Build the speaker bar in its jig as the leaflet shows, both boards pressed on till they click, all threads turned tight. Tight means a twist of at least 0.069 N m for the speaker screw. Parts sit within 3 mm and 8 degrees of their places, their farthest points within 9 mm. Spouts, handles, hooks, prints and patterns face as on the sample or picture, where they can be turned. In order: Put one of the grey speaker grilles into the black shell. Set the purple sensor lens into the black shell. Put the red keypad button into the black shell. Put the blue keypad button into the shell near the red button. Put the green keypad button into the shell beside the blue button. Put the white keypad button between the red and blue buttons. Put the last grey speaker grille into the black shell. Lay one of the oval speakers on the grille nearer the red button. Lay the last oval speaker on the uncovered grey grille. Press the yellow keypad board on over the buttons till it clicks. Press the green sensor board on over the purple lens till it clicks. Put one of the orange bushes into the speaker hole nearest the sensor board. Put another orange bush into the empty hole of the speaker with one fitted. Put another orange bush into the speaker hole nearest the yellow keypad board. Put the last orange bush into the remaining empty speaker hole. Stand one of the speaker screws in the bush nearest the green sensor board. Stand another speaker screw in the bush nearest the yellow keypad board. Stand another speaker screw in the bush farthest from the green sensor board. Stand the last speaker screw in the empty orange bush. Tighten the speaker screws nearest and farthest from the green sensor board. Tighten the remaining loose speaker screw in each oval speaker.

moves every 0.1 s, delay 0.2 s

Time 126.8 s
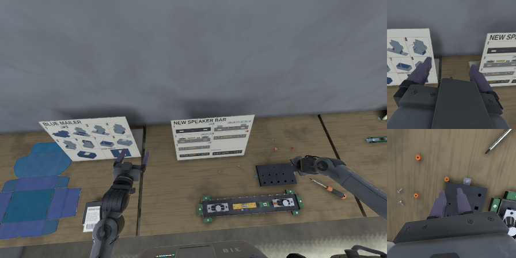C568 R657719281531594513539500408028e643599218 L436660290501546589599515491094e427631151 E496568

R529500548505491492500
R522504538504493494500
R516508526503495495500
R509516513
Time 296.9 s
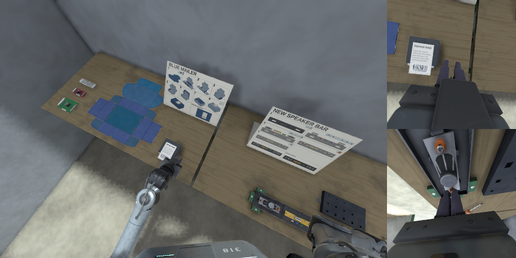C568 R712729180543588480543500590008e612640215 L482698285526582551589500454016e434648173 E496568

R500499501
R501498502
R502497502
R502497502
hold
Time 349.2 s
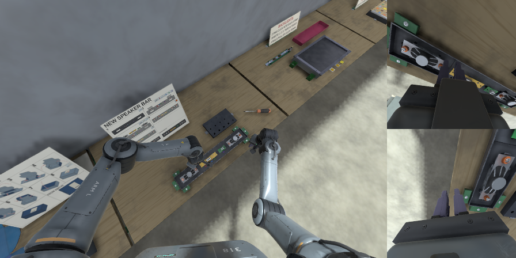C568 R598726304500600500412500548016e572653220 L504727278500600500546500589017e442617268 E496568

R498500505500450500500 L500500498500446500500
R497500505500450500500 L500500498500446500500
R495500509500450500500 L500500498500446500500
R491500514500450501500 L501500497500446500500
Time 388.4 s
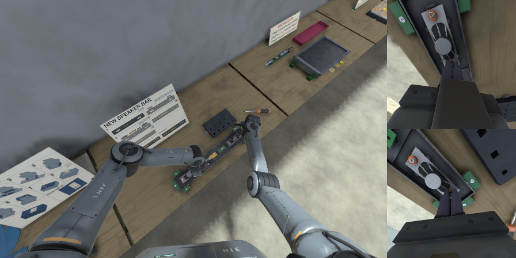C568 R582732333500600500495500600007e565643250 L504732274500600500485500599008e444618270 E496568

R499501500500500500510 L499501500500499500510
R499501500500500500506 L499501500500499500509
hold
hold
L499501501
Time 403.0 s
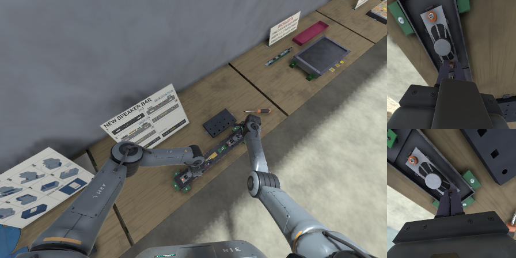C568 R582732333500600500494500600007e566643250 L504732274500600500486500599017e444618270 E496568

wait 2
R499501500500500500500
hold
R499501500500500500500
hold
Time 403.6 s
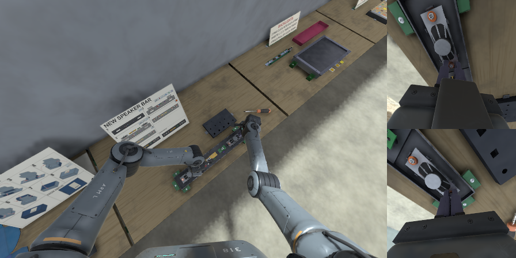C568 R582732333500600500495500600007e566643250 L504732274500600500486500599017e444618270 E496568

hold
R499501500500499500510
R499501500500499500506
hold
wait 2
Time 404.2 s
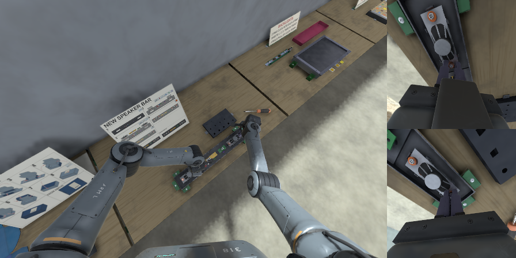C568 R582732333500600500496500600007e566643251 L504732274500600500486500599017e444618270 E496568

hold
hold
R500500500
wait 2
R500499501500476500500
R500499501500452500500
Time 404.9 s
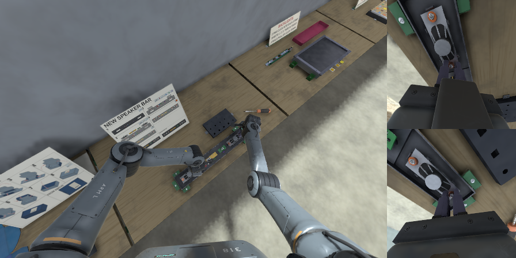C568 R582732333500600500495500600013e566643250 L504732274500600500486500599017e444618270 E496568

R501499500500443500500
R501500499500442500500
R500500500500443500500
R500500500500444500500
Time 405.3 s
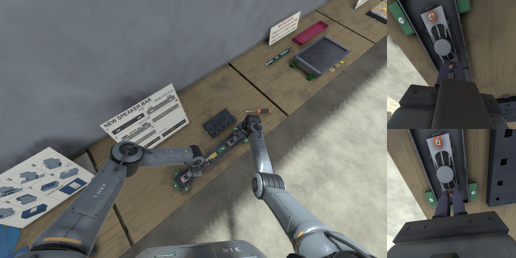C568 R582731333500600500433500574013e570644249 L504732274500600500486500599017e444618270 E496568

R500500501500444501500
R500501500500447501487
R501500500500467500500
hold
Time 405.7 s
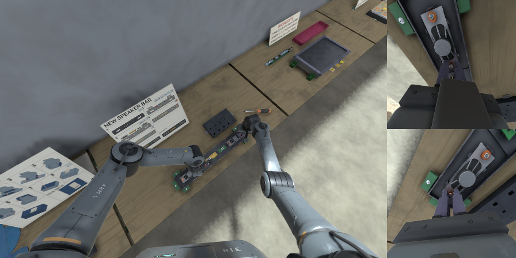C568 R582732333500600500400500497013e578642251 L504732274500600500486500599017e444618270 E496568

hold
R499500500
hold
hold
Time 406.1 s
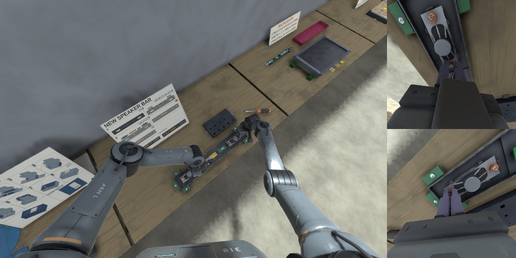C568 R582732333500600500402500478007e581641252 L504732274500600500486500599017e444618270 E496568

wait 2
R499500500500523500500
R499500500500546500500
R499500499500554501500
R500501500500556500500
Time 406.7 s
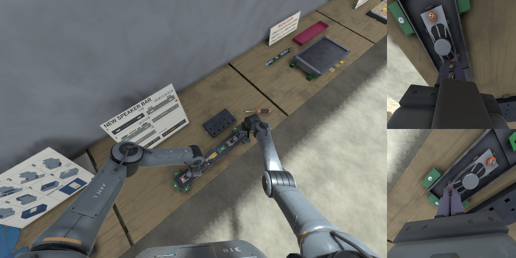C568 R582732333500600500400500492007e579641251 L504732274500600500486500599017e444618270 E496568

R500501500500557500500
R500501499500556500500
R499501499500555500500
R499501499500552500500
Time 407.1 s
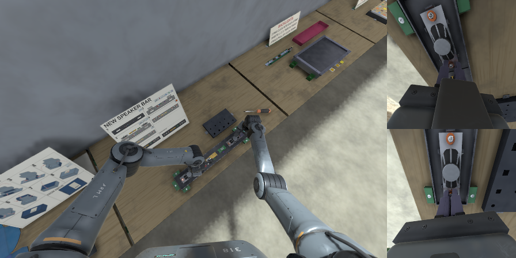C568 R582732333500600500434500575008e572644249 L504732274500600500486500599017e444618270 E496568

R499501499500533500500
R499501499500512500500
hold
hold
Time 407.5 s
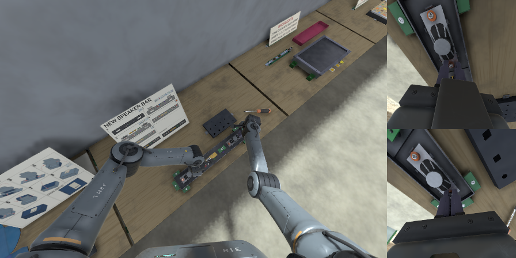C568 R582732333500600500487500599007e566643250 L504732274500600500486500599017e444618270 E496568

R500501500500501500500
hold
R500501500500501500500
hold
hold
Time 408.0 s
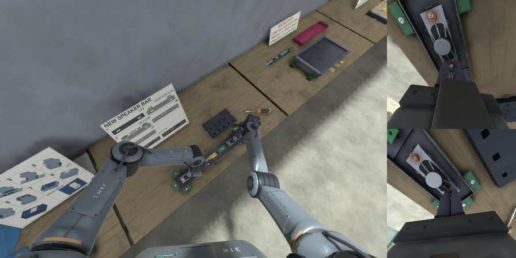C568 R582732333500600500489500599007e565643250 L504732274500600500486500599017e444618270 E496568

hold
R500501500500501500500
hold
hold
R500501500500501500500
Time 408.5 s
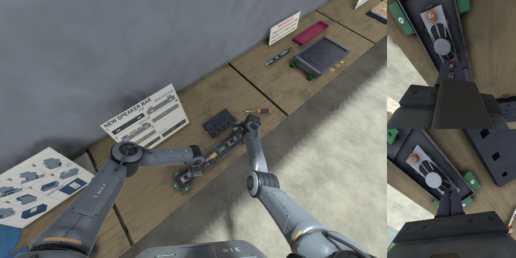C568 R582732333500600500490500600007e565643251 L504732274500600500486500599017e444618270 E496568

hold
hold
R500501500500501500510
R500501500500500500506
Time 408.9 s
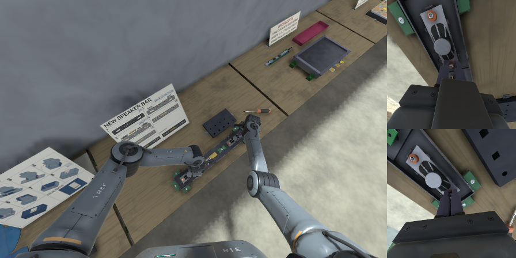C568 R582732333500600500491500600007e565643251 L504732274500600500486500599017e444618270 E496568

R500501500500500500500
hold
hold
hold
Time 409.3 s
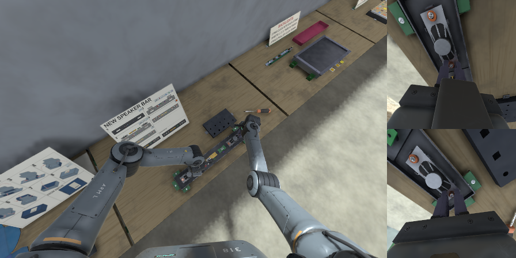C568 R582732333500600500492500600017e565643251 L504732274500600500486500599017e444618270 E496568

hold
hold
R500499500500479500503
R499499500500457500500
R500499500500450500500
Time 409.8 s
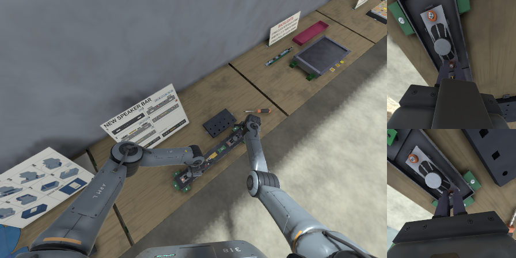C568 R582732333500600500487500599013e565643251 L504732274500600500486500599017e444618270 E496568

R501500500500450500500
R500501500500450500500
R500501499500450500500e519496503
R500500500500450501500
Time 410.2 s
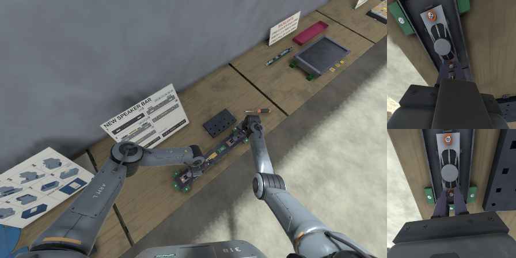C568 R582731333501600500423500563017e571644249 L504732274500600500486500599017e444618270 E496568

R501499501500450501500
R500499501499451500500
R500500500500454500500
R500500500500472501500
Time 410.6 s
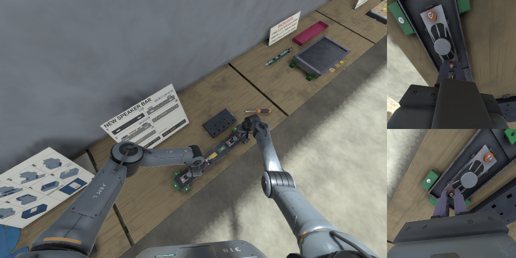C568 R584733328500600500400500492017e581643246 L506734269500600500486500599017e446620266 E496568

R501500499500490500500
R499500501500499500500
hold
hold
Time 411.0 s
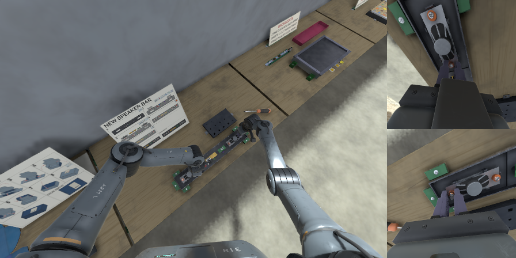C568 R584733327500600500409500458017e585641248 L506734269500600500486500599017e446620266 E496568

R500500500500500500483
R500500499
hold
hold
hold
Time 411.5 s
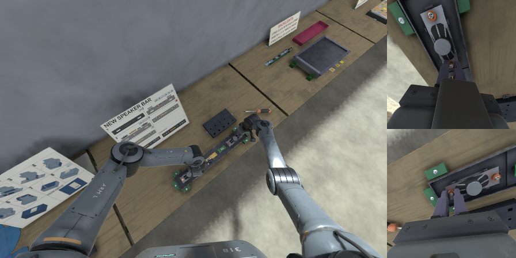C568 R584733328500600500409500458017e585640248 L506734269500600500486500599017e446620266 E496568

hold
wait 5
R500500500500504500500
R500500500500510500500
R500500500500514500500
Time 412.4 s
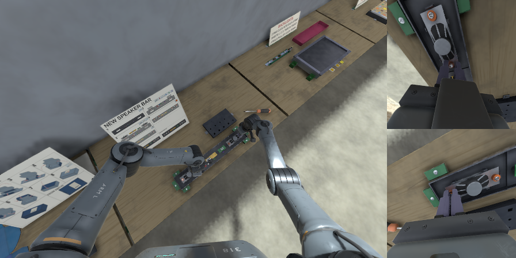C568 R584733327500600500409500458008e585640248 L506734269500600500486500599017e446620266 E496568

R500500501500515500500
R500500500500515500500
R500500500500512500500
R500500500500507500500
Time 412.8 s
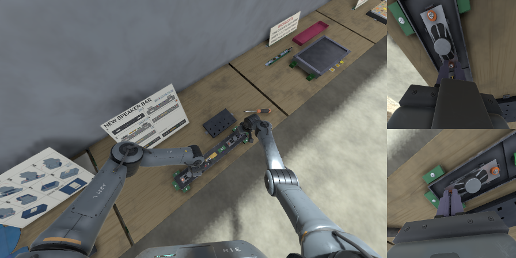C568 R584733327500600500403500475007e583641247 L506734269500600500486500599017e446620266 E496568

R500500500500505500500
R500500500500505500500
R500500500500508500500
R500500500500512500500
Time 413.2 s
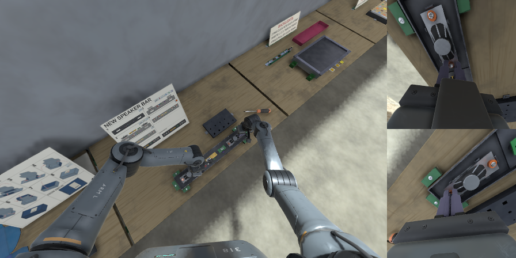C568 R584733327500600500401500488007e582642247 L506734269500600500486500599017e446620266 E496568

R500500500500514500500
R500500500500515500500
R500500500500515500500
R500500500500515500500
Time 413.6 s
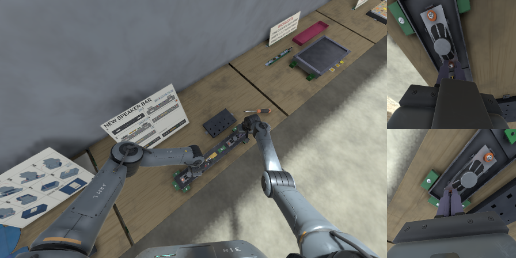C568 R584733328500600500400500505007e580643246 L506734269500600500486500599017e446620266 E496568

R500500500500513500500
R500500500500509500500
R500500500500496500500
hold
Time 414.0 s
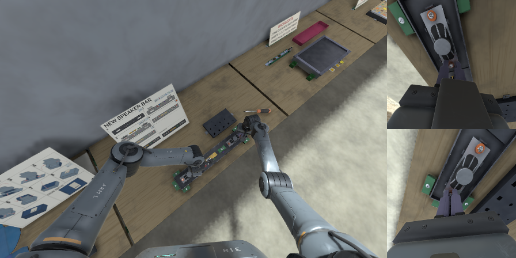C568 R584733327500600500403500526007e578644245 L506734269500600500486500599017e446620266 E496568

hold
hold
hold
R500500500500500500510
R500500500500500500507
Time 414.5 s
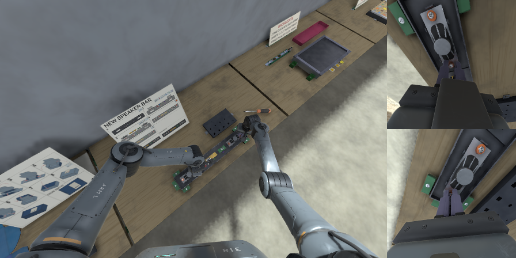C568 R584733327500600500403500522007e579644245 L506734269500600500486500599017e446620266 E496568

hold
hold
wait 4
R500500500500491500500
R500500500500471500500
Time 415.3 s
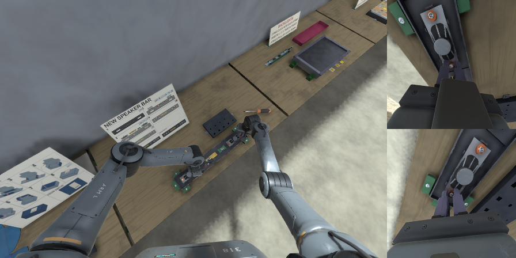C568 R584733327500600500403500522014e579644245 L506734269500600500486500599017e446620266 E496568

R500500500500454500500
R500500501500445500500
R500500500500448500500
R501499500500469500500
